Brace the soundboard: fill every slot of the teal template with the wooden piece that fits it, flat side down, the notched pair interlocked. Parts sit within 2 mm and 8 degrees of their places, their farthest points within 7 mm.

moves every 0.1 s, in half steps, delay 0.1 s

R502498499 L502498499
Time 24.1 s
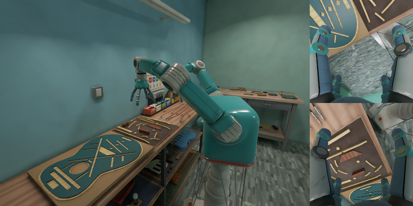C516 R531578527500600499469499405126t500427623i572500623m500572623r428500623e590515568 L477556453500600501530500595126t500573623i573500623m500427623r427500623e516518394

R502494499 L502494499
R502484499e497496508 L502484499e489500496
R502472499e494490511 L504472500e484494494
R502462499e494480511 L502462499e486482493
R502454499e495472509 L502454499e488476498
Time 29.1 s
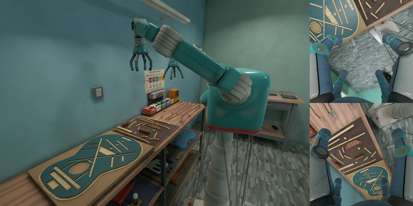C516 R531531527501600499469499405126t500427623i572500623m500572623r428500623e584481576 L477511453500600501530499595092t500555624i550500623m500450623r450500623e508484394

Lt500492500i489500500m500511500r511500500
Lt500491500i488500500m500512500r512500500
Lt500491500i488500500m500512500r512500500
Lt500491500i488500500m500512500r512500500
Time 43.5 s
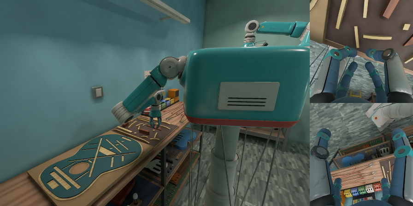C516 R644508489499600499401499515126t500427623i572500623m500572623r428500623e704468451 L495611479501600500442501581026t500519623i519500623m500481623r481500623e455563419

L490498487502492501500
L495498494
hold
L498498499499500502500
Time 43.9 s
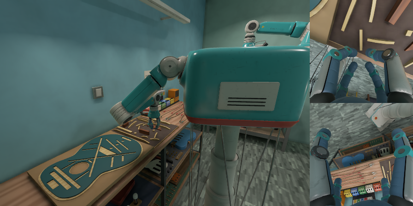C516 R644508489499600499401499515126t500427623i572500623m500572623r428500623e704468451 L493612477501600500438500578026t500519623i519500623m500481623r481500623e455562415

hold
hold
L501498498
hold
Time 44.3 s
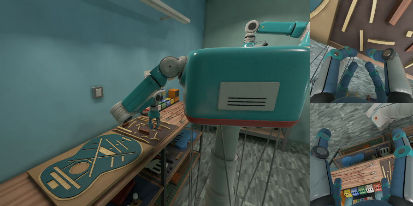C516 R644508489499600499401499515126t500427623i572500623m500572623r428500623e704468451 L493612477500600500438500578026t500519623i519500623m500481623r481500623e455562416

L501496498
L501496498
hold
hold
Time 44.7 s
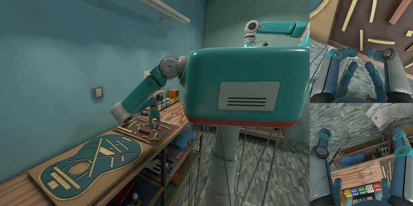C516 R644508489499600499401499515126t500427623i572500623m500572623r428500623e704468451 L493611477500600500438500578026t500519623i519500623m500481623r481500623e455562416

L501508498
L501522498
L500546500
L500560500501498498500
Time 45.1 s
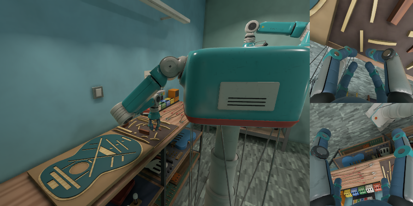C516 R644508489499600499401499515126t500427623i572500623m500572623r428500623e704468451 L494615477500600500438500578026t500519623i519500623m500481623r481500623e455563415

L501550498
L501530498
L500514500
hold
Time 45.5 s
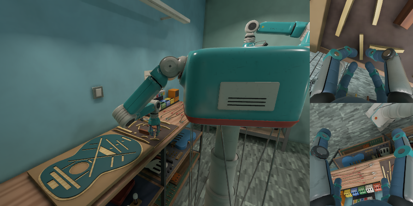C516 R644508489499600499401499515126t500427623i572500623m500572623r428500623e704468451 L494625477500600500437500578026t500519623i519500623m500481623r481500623e458565414

L500498500
hold
L501498498
hold
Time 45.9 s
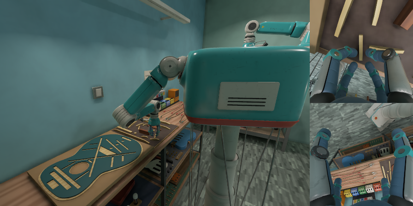C516 R644508489499600499401499515126t500427623i572500623m500572623r428500623e704468451 L494625477500600500437500578026t500519623i519500623m500481623r481500623e458565414

L501500498
L500508500
L498518499
L498530499
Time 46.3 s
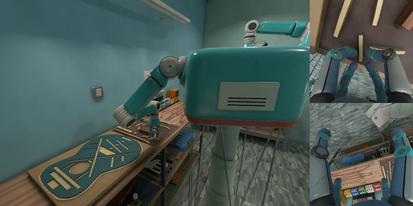C516 R644508489499600499401499515126t500427623i572500623m500572623r428500623e704468451 L494627477500600500437500578026t500519623i519500623m500481623r481500623e458566414

L500536497t500496500i497500500m500504500r503500500
L500528500t500495500i496500500r504500500
L500516500t500495500i496500500m500505500r504500500
Lt500495500i496500500m500505500r504500500
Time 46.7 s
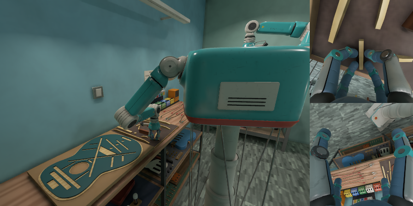C516 R644508489499600499401499515126t500427623i572500623m500572623r428500623e704468451 L494634477500600500437500578019t500516623i517500623m500483623r483500623e460567413

Lt500495500i496500500m500505500r504500500
Lt500495500i495500500m500505500r504500500
Lt500500499i499500500m500501500r505500500
Lt500499499i499500500m500502499r501500500
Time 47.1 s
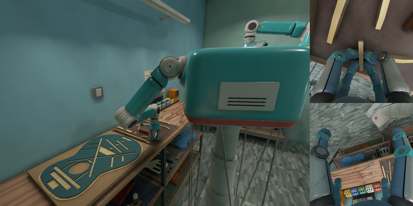C516 R644508489499600499401499515126t500427623i572500623m500572623r428500623e704468451 L494634477500600500437500578013t500512624i514500624m500486624r486500623e460568414

Lt500496498i496500498m500505497r503500498
hold
Lm500505498
hold
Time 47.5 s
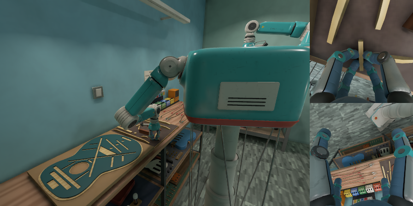C516 R644508489499600499401499515126t500427623i572500623m500572623r428500623e704468451 L494634477500600500437500578012t500512623i514500623m500487623r487500623e460568413

L501492498i496500498
L501482498
L498466499
L498454496
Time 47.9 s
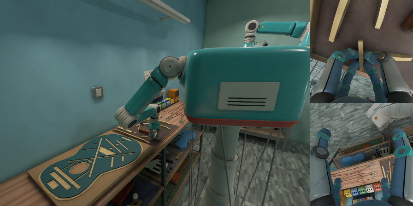C516 R644508489499600499401499515126t500427623i572500623m500572623r428500623e704468451 L494632477500600500437500578012t500512624i514500623m500487623r487500623e460567413

L490458487500494500500
L477468478500486500500
L460482460500480500500
L443492442500478500500
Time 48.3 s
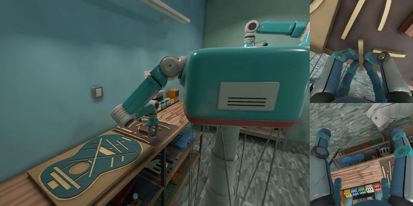C516 R644508489499600499401499515126t500427623i572500623m500572623r428500623e704468451 L490624474500600500432500573012t500512624i514500623m500487623r487500623e457564411

L434498431500478500500
L430498427500476500500
L426498425500476500500e500454413
L428498426500476500500
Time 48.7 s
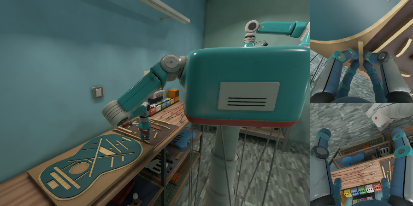C516 R644508489499600499401499515126t500427623i572500623m500572623r428500623e704468451 L475624459500600500420500560012t500512624i514500623m500487623r487500623e454555394

L428500426500476500500
L428498426500476500500
L427498428499476502500
L425498426499476502500
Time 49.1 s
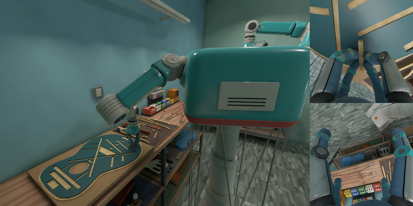C516 R644508489499600499401499515126t500427623i572500623m500572623r428500623e704468451 L460624443501600500411500545012t500512624i514500623m500487623r487500623e456545377

L426500425500476500500
L428500426500478500500
L428498426500476500500
L425498426500476500500e534498465
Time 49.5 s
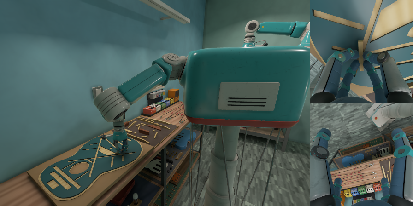C516 R644508489499600499401499515126t500427623i572500623m500572623r428500623e704468451 L443624426500600500404500528012t500512624i514500623m500487623r487500623e459536366

L427498428499478502500e551528468
L428498426499476502500e554544478
L428498426500476500500e547548490
L428500426500476500500e533546502
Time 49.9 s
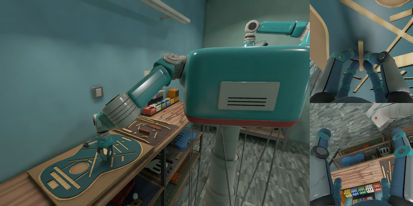C516 R644508489499600499401499515126t500427623i572500623m500572623r428500623e704468451 L427624410500600500400500510012t500512624i514500623m500487623r487500623e468539359

L430500427500476500500e511526508
L432500431499476502500e492506511
L440498440499478502500e484498511
L452498454500480500500
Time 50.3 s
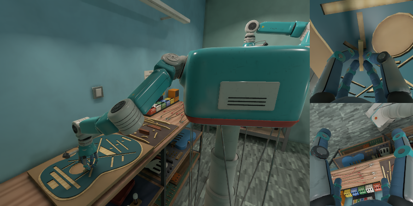C516 R644508489499600499401499515126t500427623i572500623m500572623r428500623e704468451 L412624395500600500400500492012t500512624i514500623m500487623r487500623e472545361

L469498472500484500500
L485496486
L495498494499496502500
hold
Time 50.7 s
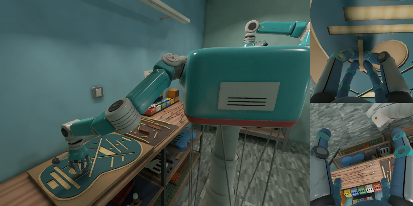C516 R644508489499600499401499515126t500427623i572500623m500572623r428500623e704468451 L407624389501600501402501483012t500512624i514500623m500487623r487500623e469545362

hold
hold
hold
L501504498506500495500
